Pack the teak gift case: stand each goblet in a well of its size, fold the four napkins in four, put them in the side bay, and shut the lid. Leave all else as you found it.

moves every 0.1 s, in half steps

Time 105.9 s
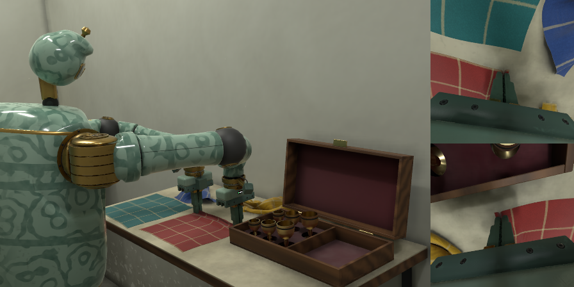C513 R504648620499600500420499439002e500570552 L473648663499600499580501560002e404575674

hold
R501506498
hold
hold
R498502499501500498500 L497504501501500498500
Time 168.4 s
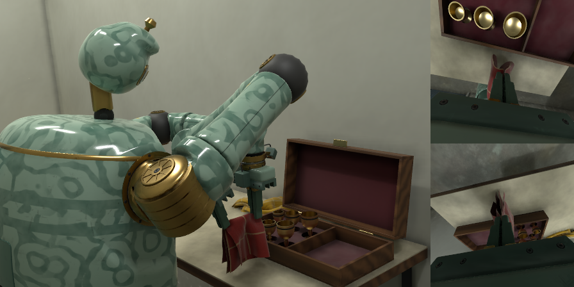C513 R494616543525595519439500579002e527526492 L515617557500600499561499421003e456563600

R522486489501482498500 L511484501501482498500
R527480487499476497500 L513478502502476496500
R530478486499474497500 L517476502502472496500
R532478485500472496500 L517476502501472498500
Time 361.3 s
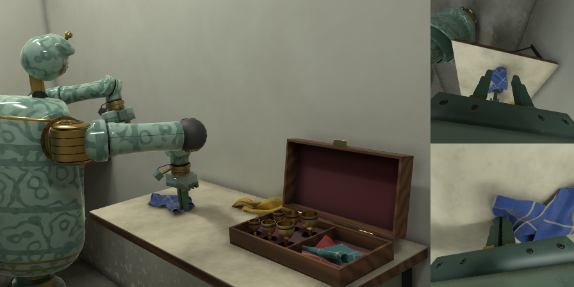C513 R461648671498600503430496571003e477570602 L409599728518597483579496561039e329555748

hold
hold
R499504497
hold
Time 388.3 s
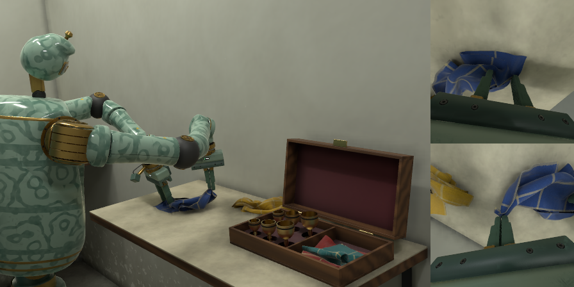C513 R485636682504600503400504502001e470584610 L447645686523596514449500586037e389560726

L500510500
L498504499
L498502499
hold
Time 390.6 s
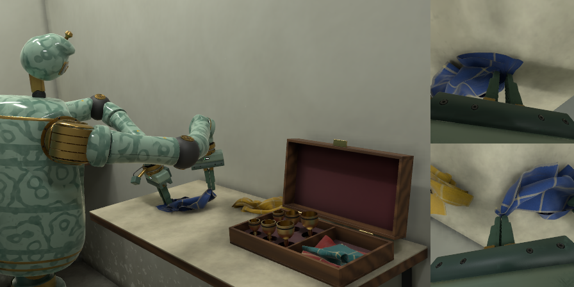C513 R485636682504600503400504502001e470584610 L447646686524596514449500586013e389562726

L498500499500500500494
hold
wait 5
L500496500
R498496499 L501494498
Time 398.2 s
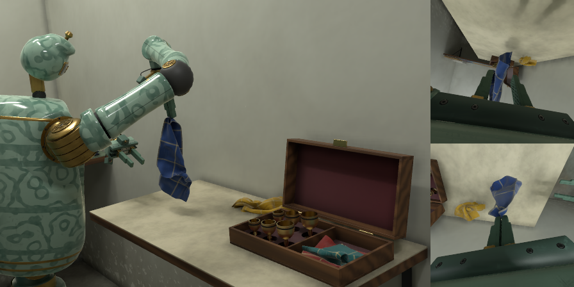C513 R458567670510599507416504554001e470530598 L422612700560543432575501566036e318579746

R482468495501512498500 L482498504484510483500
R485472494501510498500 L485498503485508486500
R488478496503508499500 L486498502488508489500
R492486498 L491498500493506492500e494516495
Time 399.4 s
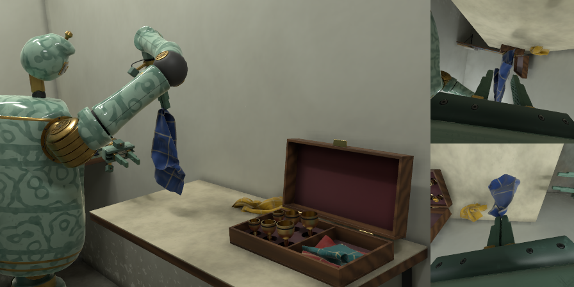C513 R455561669511599508421504562001e468524598 L418611701558526423580500560036e315584744

hold
hold
hold
hold
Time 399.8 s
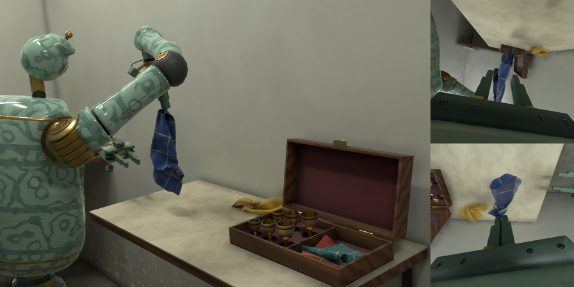C513 R455561669511599508421504561001e468524597 L418611701558526423580500560036e315584744

hold
hold
hold
hold
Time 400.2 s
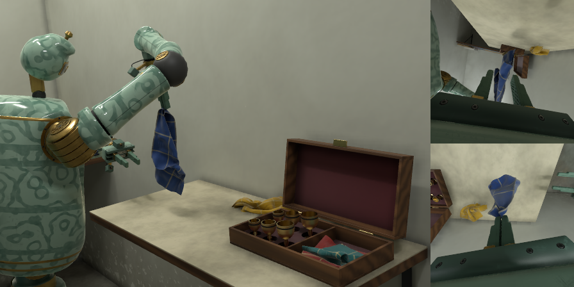C513 R455561669511599508421504561001e468524597 L418611701558526423580500560036e315584744

hold
hold
hold
hold
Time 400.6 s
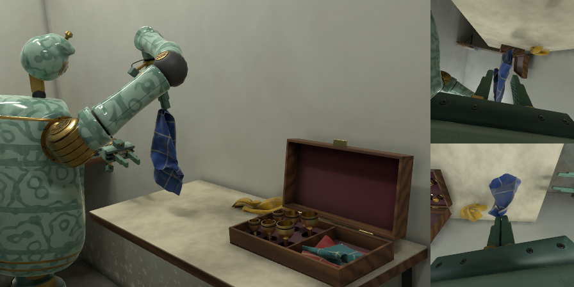C513 R455561669511599508421504561001e468524597 L418611701558526423580500560036e315584744

hold
hold
hold
hold
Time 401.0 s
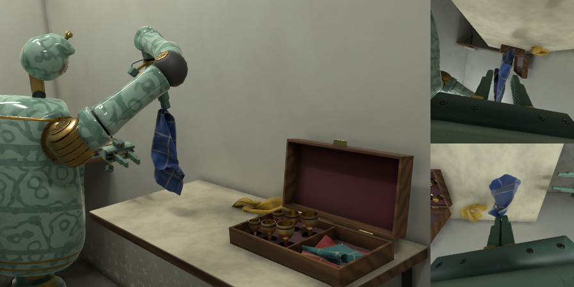C513 R455561669511599508421504561001e468524597 L418611701558526423580500560036e315584744

hold
hold
hold
hold
hold
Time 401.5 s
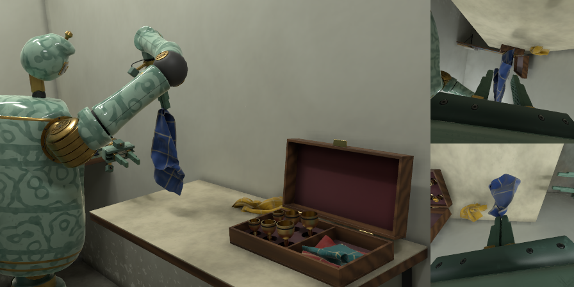C513 R455561669511599508421504561001e468524597 L418611701558526423580500560036e315584744

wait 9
L500498496500498500500
L503496490500498500497e497508496
L506490485500496500500e498514495
L509486478500494500500e500514496
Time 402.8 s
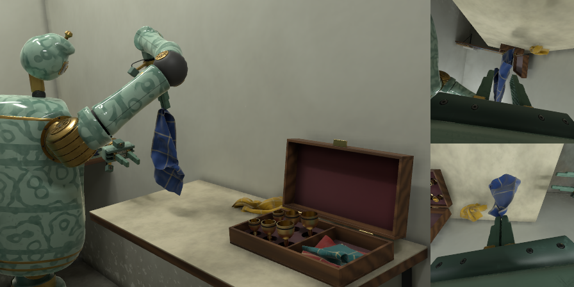C513 R455561669511599508421504561001e468524597 L419610699559526424579500561033e315586743

L512484472500494500500
L514482469499492497497
L515480467499492497500
L515482467500492500500
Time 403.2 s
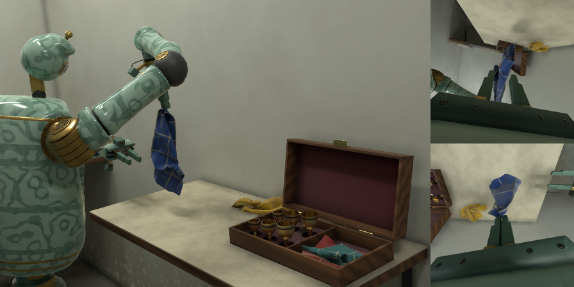C513 R455561669511599508421504562001e468524597 L422607693564525427576499566030e315587743

L515482467500492500500
L515480467498492499496
L513480466498492499500
L514480469500492500500
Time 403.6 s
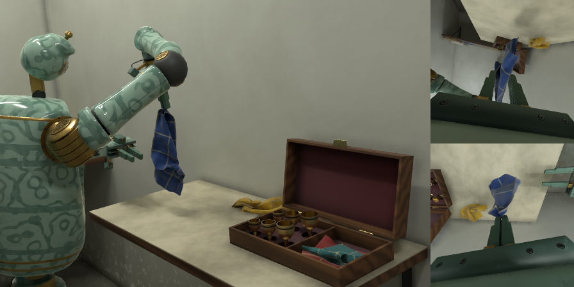C513 R455561669511599508421504561001e468524598 L425603686568525431572500570026e318586744

L514482469500490500500
L515482467500490500496
L515480467500492500500e528472512
L514480469500492500500e532464512
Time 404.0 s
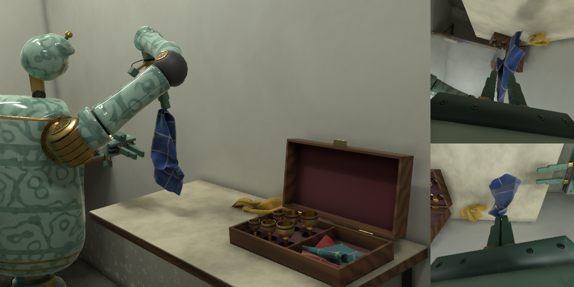C513 R455561669511599508421504562001e468524598 L428599679572525435567500574022e323582746

L512482472501494498500e530466511
L508486475501494498500
L506490480
L504492488498498499500
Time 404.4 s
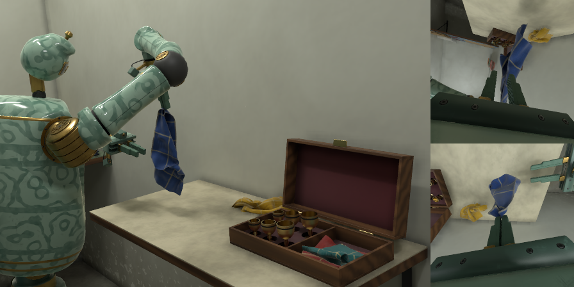C513 R455561669511599508421504561001e468524598 L431596674575524438564499577022e329578748

hold
L501498498500498500500
L500500500
hold
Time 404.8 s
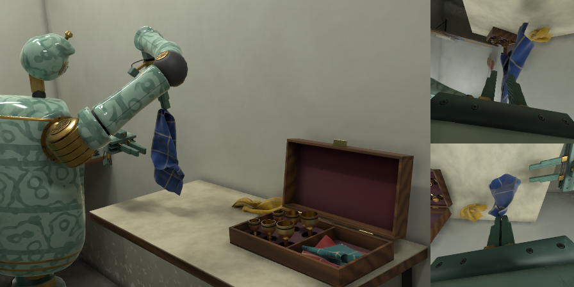C513 R455561669511599508421504561001e468524598 L431596674576524439563500578022e329579747

hold
hold
L505502489
L514504480
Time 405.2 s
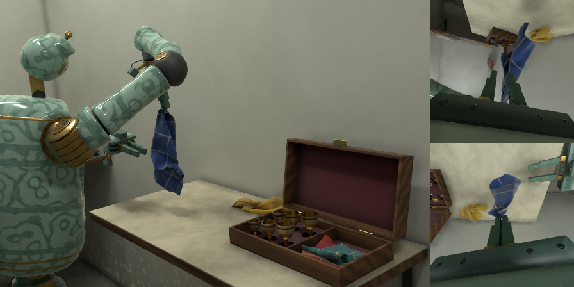C513 R455561669511599508421504561001e468524597 L432597672576524439563500578022e330580747

L520506479
L519506480
L517504484
L516504486
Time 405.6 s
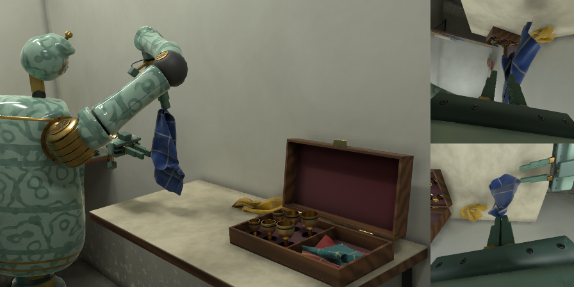C513 R455561669511599508421504562001e468524597 L436598669576524439563500578022e336586746

L516506486
L514506485
L514502487
L512502490
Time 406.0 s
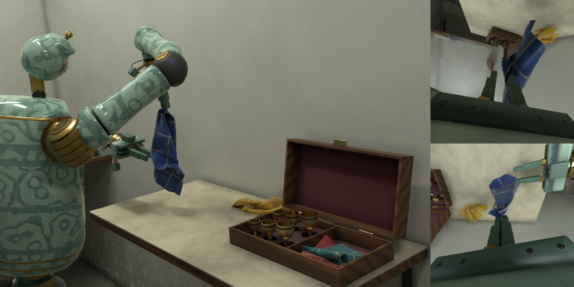C513 R455561669511599508421504561001e468524598 L439599666576524439563500578022e340590744

L512504490
L509504491
L505500494
hold
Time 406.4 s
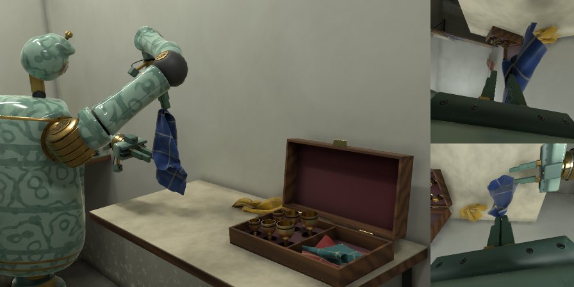C513 R455561669511599508421504561001e468524598 L441599664576524439563500578022e343592743

hold
hold
hold
hold
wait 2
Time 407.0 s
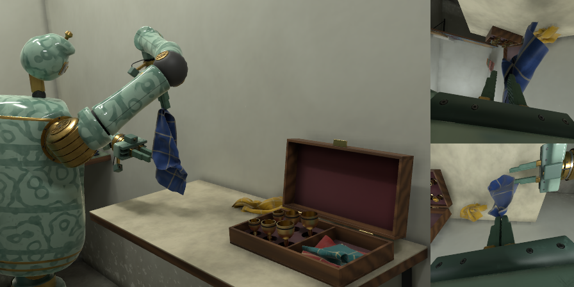C513 R455561669511599508421504561001e468524597 L441599665576524439563500578022e343592743

L501500498500500500493
L502500496500500500478
L503502495
L503500495
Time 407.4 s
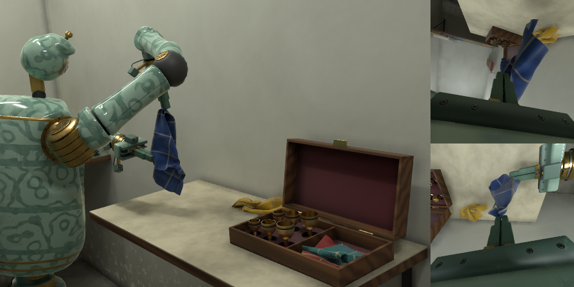C513 R455561669511599508421504561001e468524597 L442600664576524439563500578002e344592743

L502500496
hold
hold
hold
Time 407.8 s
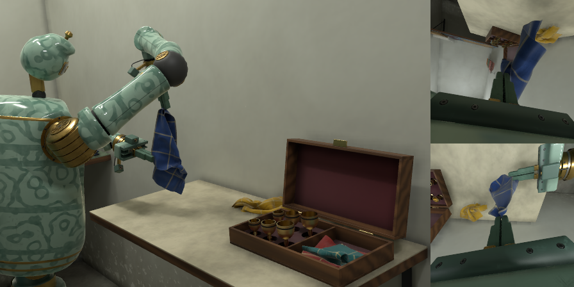C513 R455561669511599508421504561001e468524597 L442600664576524439563500578002e344593743

hold
hold
hold
hold
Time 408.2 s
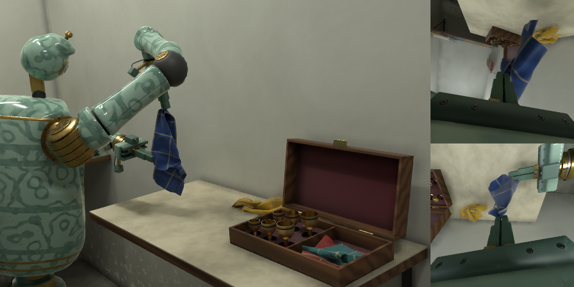C513 R455561669511599508421504561001e468524597 L442600664576524439563500578002e344593742

hold
hold
hold
hold
